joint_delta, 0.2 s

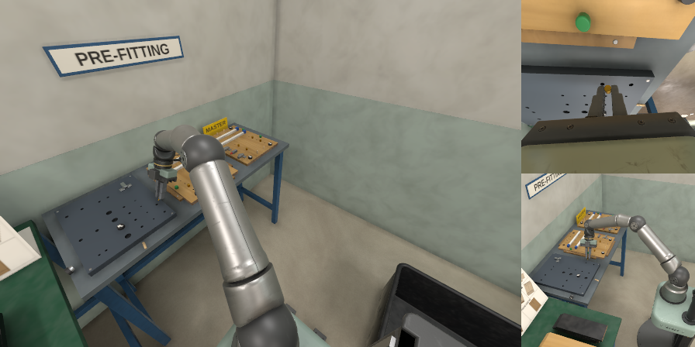R joints 26 51 17 65 12 77 -117, 652 -94 40, -7 44 -89, -99 -17 0, 10. Torso joints 408. Base. Camera -14 84 610, 49 -60 -63, -78 -63 0

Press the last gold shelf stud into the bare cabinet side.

R430467429504387436550490 B500500500
